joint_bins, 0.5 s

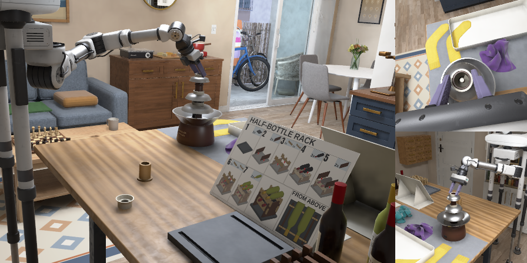R joints -45 102 78 91 105 77 -50, 904 -14 323, 60 0 -80, 1 -100 1, 42. Torso joints 662. Base. Camera -160 -1459 598, 57 77 -29, 81 -58 7

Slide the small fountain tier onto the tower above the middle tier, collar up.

127 125 131 130 131 125 126 72 128 128 128 128
